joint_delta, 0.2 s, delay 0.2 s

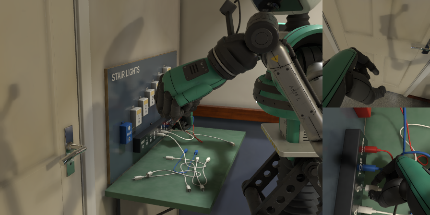R joints 47 94 -86 91 59 -32 159, 388 -618 881, 71 16 -68, -36 -75 -55, 1, tips 14 34 125, 17 57 126, 7 44 65, -10 43 58, -22 41 53. L joints -4 49 58 121 85 -101 33, 337 422 1219, 15 -56 -81, -96 -27 1, 14, tips 15 -26 124, 15 -67 125, 6 -43 74, -10 -41 66, -21 -39 60. Torso joints 356. Base. Camera 316 1119 1389, 7 -97 -23, -100 -7 1

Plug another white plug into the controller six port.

R502495503499495489512499t502508498i501491498m500501499r500500499l500500500 L500501499499500501500501t500499500i500500500m500500500r500500500l500500499 B500500500
